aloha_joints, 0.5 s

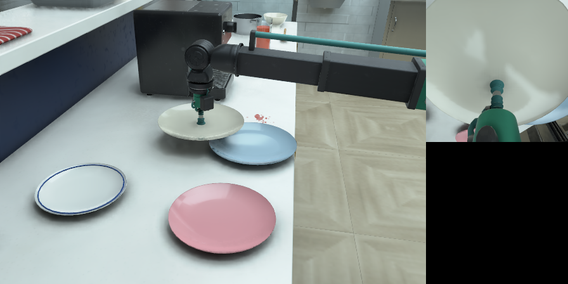R joints -41 93 180 180 0 -93 41, 687 549 56, 0 0 -100, 0 -100 0, 0. Torso joints 620. Camera -136 1064 531, 73 -49 -48, -56 -83 0
[-0.711, 1.618, 0.180, 0.180, 0.000, -1.615, 0.711, 0.00, 0.620]

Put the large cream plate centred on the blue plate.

[-0.715, 1.620, 0.122, 0.122, 0.000, -1.620, 0.715, 0.00, 0.620]
